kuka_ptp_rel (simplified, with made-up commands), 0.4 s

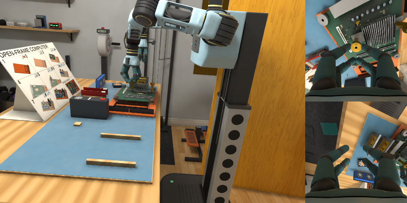R joints 109 79 -109 121 -87 87 111, 399 -322 168, 0 1 -100, -34 94 1, 30, tips 19 -23 131, 19 23 131, -19 23 131, -19 -23 131. L joints 104 -2 -117 85 105 -70 56, 429 -51 101, 4 8 -100, -91 41 0, 19, tips 19 17 131, 19 -18 131, -19 -7 128, -19 7 128. Torso joints 748. Base. Camera 289 1030 396, 1 -94 -35, -100 -4 6

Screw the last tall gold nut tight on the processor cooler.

R: PTP_REL {A1 0.00, A2 0.07, A3 -0.01, A4 0.07, A5 -0.03, A6 -0.01, A7 0.00}
L: PTP_REL {A1 -2.36, A2 1.39, A3 2.62, A4 0.53, A5 -4.76, A6 1.82, A7 -49.49}
L: GRIP(4.1)
